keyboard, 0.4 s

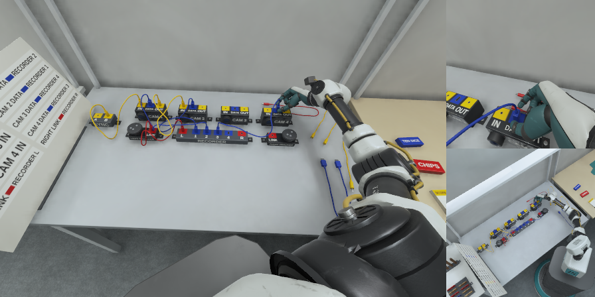R 251 541 637, -61 79 3, 2 -2 100, 17, tips 15 25 125, 15 69 126, 6 44 74, -10 40 65, -21 39 59. Base. Head -29 50. Camera 1403, 2 80 60, 100 -3 0

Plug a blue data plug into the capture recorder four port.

> r14 ring 0 0 1
